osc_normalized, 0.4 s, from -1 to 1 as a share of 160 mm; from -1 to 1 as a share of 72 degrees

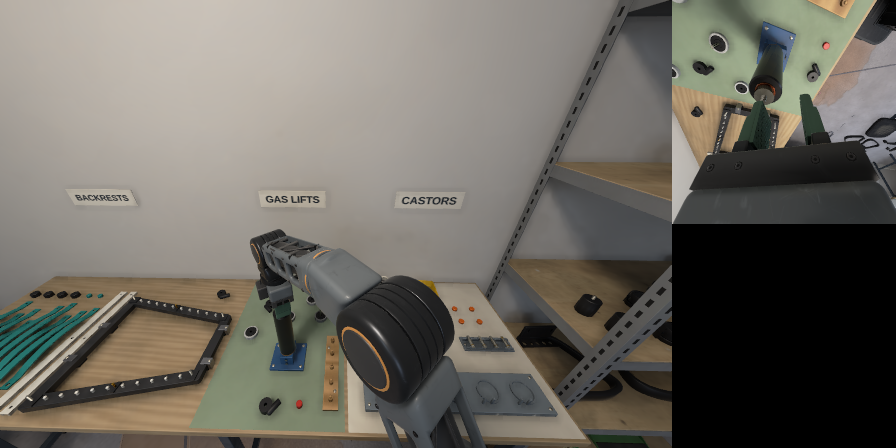R 442 325 284, 0 0 -100, -88 -48 0, 38. Base. Camera 31 169 766, 87 2 -49, 2 -100 0

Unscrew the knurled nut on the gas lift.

[0.132, 0.058, -0.176, 0.003, 0.005, -0.078, 0.18, 0.000, 0.000, 0.000]
